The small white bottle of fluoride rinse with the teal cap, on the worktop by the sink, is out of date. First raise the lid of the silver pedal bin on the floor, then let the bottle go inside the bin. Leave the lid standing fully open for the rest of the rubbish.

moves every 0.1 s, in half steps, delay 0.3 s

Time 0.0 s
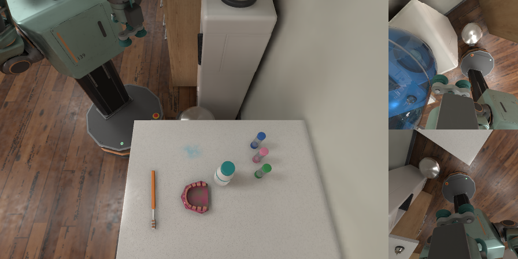C563 R464588366501600500429501430040e393549374 L540589452500600500428500431040e460539467

hold
L489510486
L475528464500498500500
L464542442500496500500
L456550428
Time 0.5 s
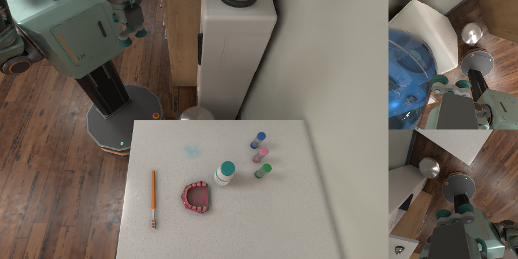C563 R464588366501600500429501430040e393549374 L539590452500600500428500431040e460539467

L451556421500496500500
L451558421
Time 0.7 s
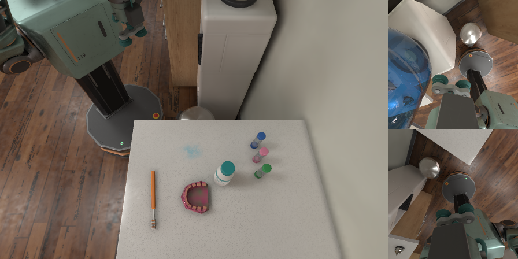C563 R464588366501600500429501430040e393549374 L536594447500600500429500430040e458539465

L452560426500496500500
L455564429499496498500
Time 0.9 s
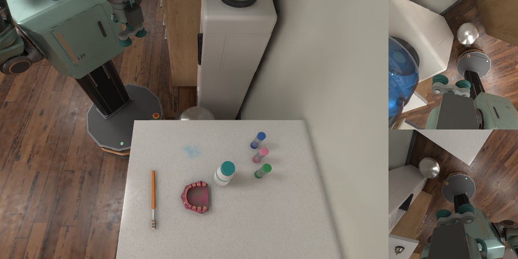C563 R464588366501600500429501430040e393549374 L530601436500600500430500429040e453539458

L460576440
L468590454498496501500
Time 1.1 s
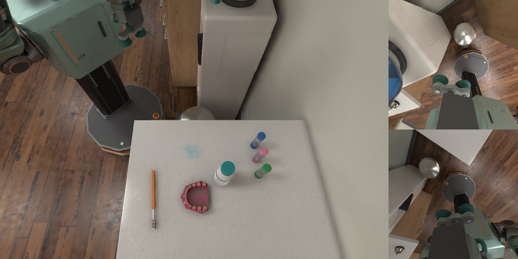C563 R464588366501600500429501430040e393549374 L524608428500600501431500428040e450540453

L480598470
L489604486500498500500
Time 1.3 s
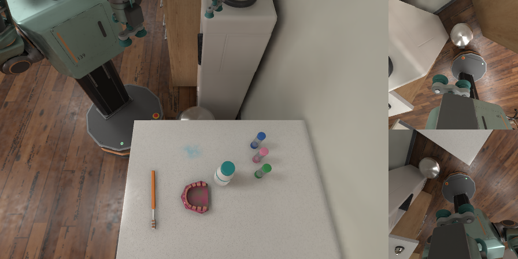C563 R464588366501600500429501430040e393549374 L521614422501600500432501427040e449540451

L494608495500498500500
L493606498499498498500e532530449
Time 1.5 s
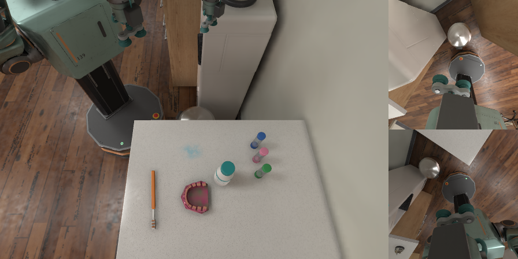C563 R464588366501600500429501430040e393549374 L517628417500600500433500426040e449543443

L493606498499496498500e536534448
L493606498e544540452
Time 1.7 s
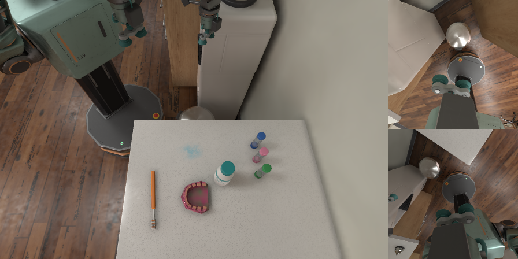C563 R464588366501600500429501430040e393549374 L516637417500600501433500425040e451544441

L493608498500498500500e552542459
L493608498e564540475
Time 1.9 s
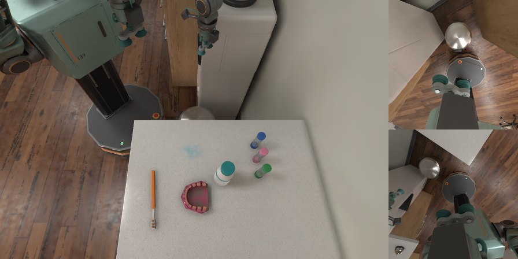C563 R464588366501600500429501430040e393548374 L516652416500600500435500424040e457550432

L490606500499498498500e561544475
L484604505496496495500
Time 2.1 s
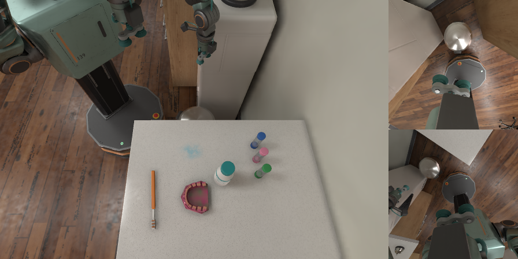C563 R464588366501600500429501430040e393549374 L515661416500600500435500424040e459552429

L473602508494496492500
L462600513492498489500
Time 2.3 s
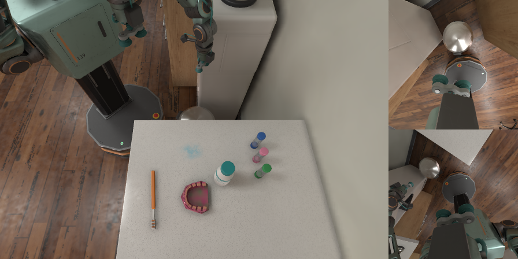C563 R464588366501600500429501430040e393549374 L514673416500600500435500424040e466556426

L455596516490500487500
L450592520488498484500
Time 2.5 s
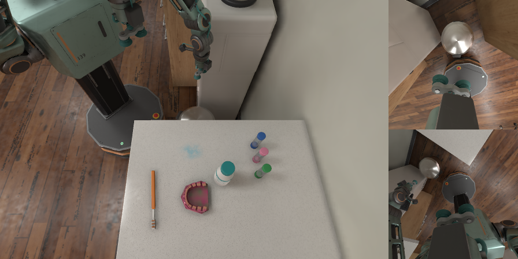C563 R464588366501600500429501430040e393549374 L511688417503600498437500422040e474566420

L448590521488498484500e539576468
L447590519488498484500e542590469
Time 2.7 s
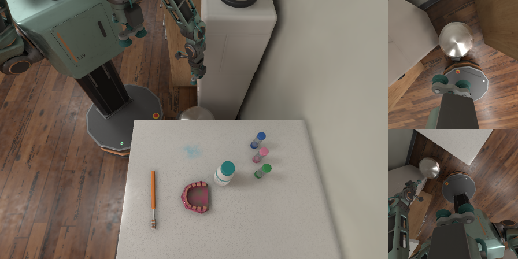C563 R464588366501600500429501430040e393549374 L507696418506600495437500422040e476569418

L448592521487498482500e532610459
L447592522487498482500e526624461
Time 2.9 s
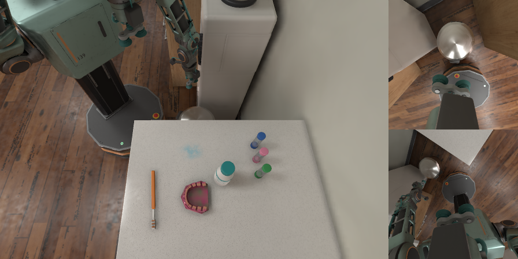C563 R464588366501600500429501430040e393549374 L502706420512599491438500422040e479577413

L447592519488498484500e523632470
L447590519488500484500e512640476
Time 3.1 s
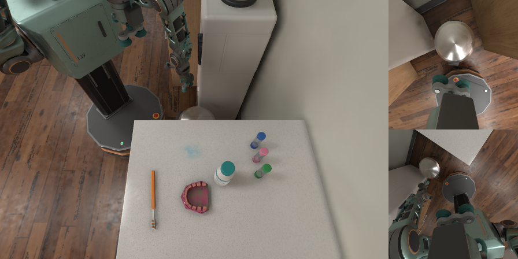C563 R464588366501600500429501430040e393549374 L495719423520597485439501421040e485593407

L448588521488500484500e501650482
Re499500498 L450586520488498484500e476662485
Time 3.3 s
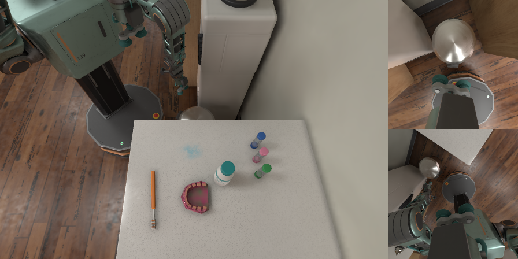C563 R464588366501600500429501430040e393548374 L489730426525595482440501420040e488608404

L453582517488498484500e454672492
L454578515488498484500
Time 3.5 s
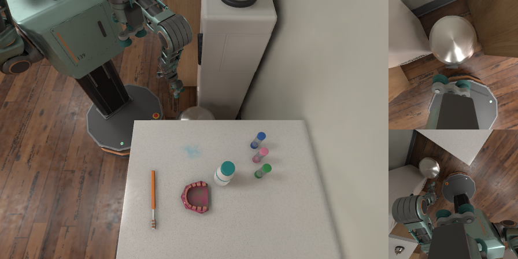C563 R464588366501600500429501430040e393549374 L484737428530593478439501420040e489616402

L457572512489498486500
L468560511492500489500
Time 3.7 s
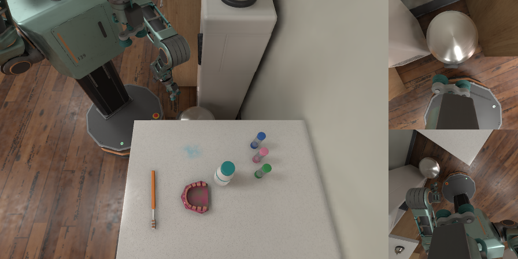C563 R464588366501600500429501430040e393549374 L477749431536589474440501420040e484643401

L479544508493500490500e454584522
L491520504e466542508
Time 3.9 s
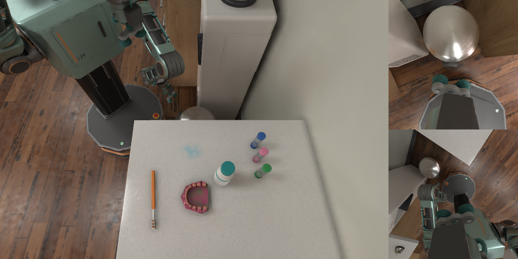C563 R464588366501600500429501430040e393549374 L472757432540587471441500419040e479661404

L500504500
hold
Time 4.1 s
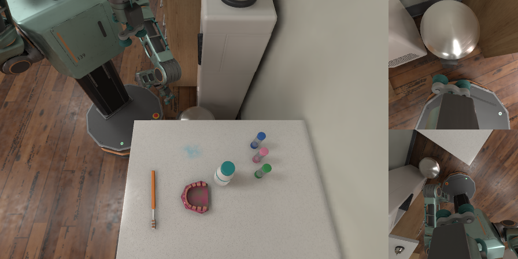C563 R464588366501600500429501430040e393548374 L469762433543585468441500419040e475671407

hold
hold
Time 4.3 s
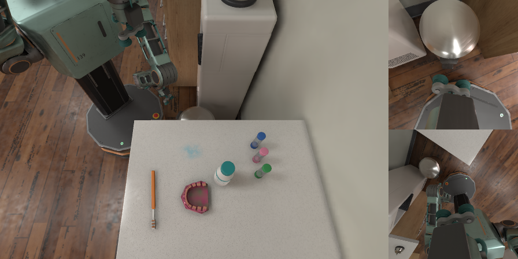C563 R464588366501600500429501430040e393548374 L469763434544584468441500419040e473672407

hold
hold
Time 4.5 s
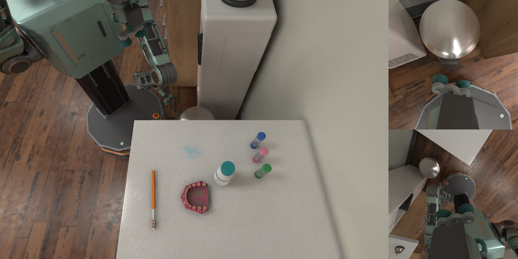C563 R464588366501600500429501430040e393548374 L469763433544584468441500419040e473672407

hold
R506506488502506496500 L503534500496492495500
R510512477503510490500e498496521 L503572500492484489500
R514516469503514488500e496494531 L503590500491482484500
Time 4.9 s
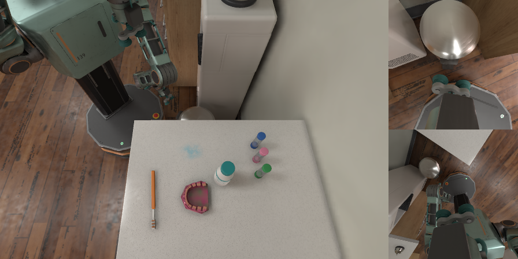C563 R464588366501600500429501430040e393548374 L469763433544584468441500419040e473672407

R516516465504516485500e499496528 L503594500491486484500
R519518458504518482500e504498525 L504594499491492484500
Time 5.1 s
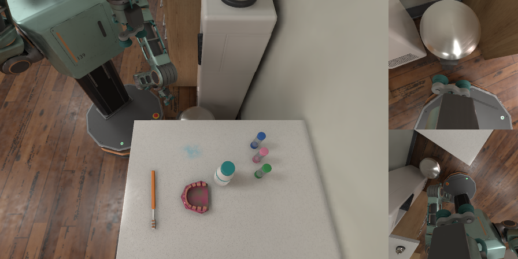C563 R464589365502600501427502431040e393548375 L469766433546583468443500418040e472674409

R523520453503520480500e507502522 L505590496490496483500e464566559
R521522452503522480500 L506578498491500484500e467558557
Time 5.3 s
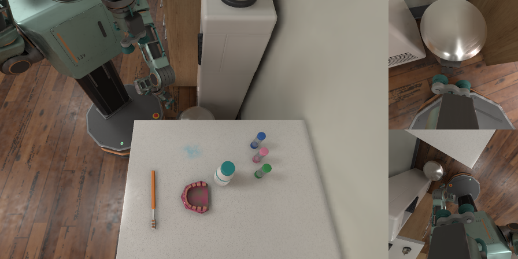C563 R466591362506600502424506435040e393548378 L470776433553579469449500414040e469682413

R523522453506522481500 L508566501493500488500
R521522454504520479500e499498498 L508558497494500492500
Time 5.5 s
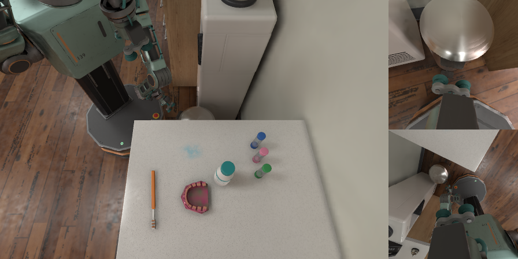C563 R468593357513599504421512441040e393548380 L470787433559574468452500412040e464690418

R520524453503520480500 L511552494495500494500
R521522454503522480500 L521542492496502495500e492518529
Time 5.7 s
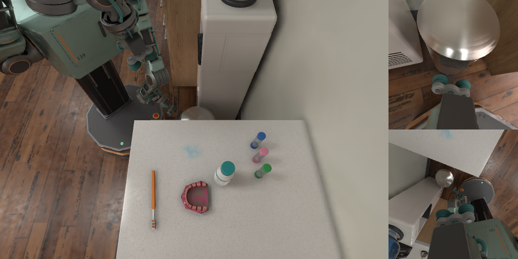C563 R471596352520598504417519448040e394548382 L471796433564568466453500412040e460697425

R524522455506522481500 L533528488e508506517
R524524455506522481500e500500483 L542510483500500500500e516494498
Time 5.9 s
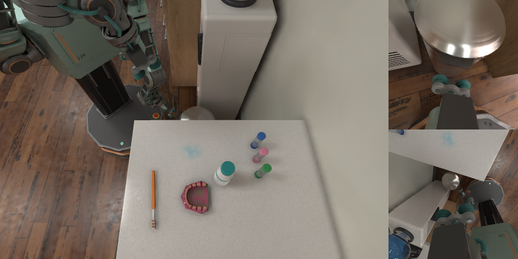C563 R473598347528596504415527455040e394548381 L472803433567565464453500412040e455701430

R521524452504522479500e497500482 L540494483
R518524454503520480500 L524472489
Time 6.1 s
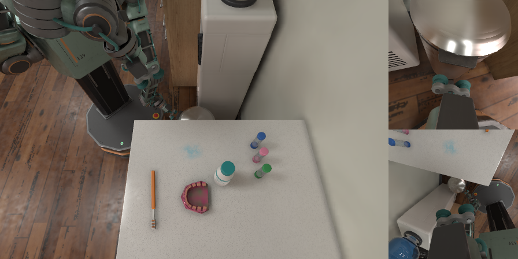C563 R476601340537593503413535464040e395549380 L476808432568563463452500412040e454704434

R521522454504520482500 L509452496
R524524455506522481500e498506471 L505442496
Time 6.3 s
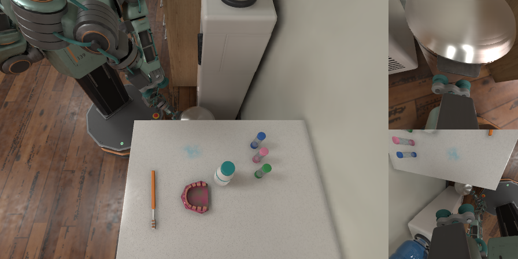C563 R479603336542591502413541471040e395549378 L479809430568563463452500412040e455703434

R523524453504522479500e496504471 L511438494
R521522454504520479500 L518430491
